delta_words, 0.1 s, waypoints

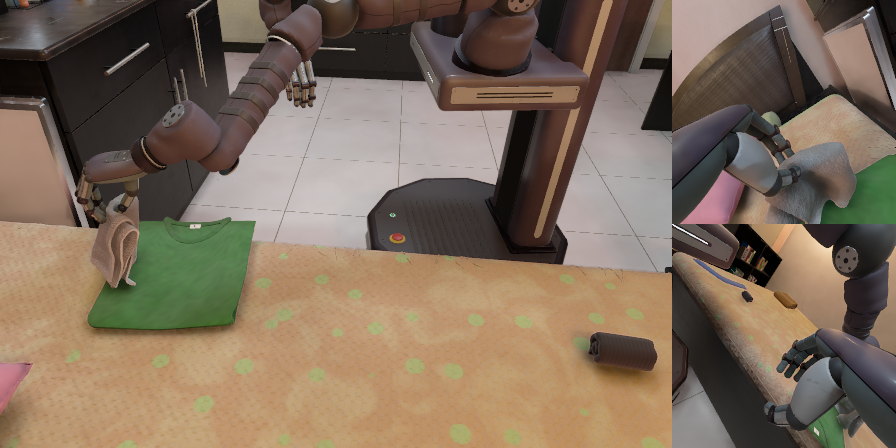R -77 470 1140, 10 96 -28, 33 -30 -90, 45, tips 15 12 140, 21 72 141, 4 72 140, -12 73 136, -27 75 121. L -422 526 757, -37 93 -1, 93 37 2, 5, tips 18 -29 140, 21 -50 142, 4 -48 140, -12 -42 136, -27 -44 121. Camera 690, 0 59 81, 100 0 0

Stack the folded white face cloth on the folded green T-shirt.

R right 0 open 1t500500500i500501500m500500500l500500500 L right 50 down 27 away 2 ccw 2 tipleft 1 close 5t498484495i499511495m500502499r500499499l500499500
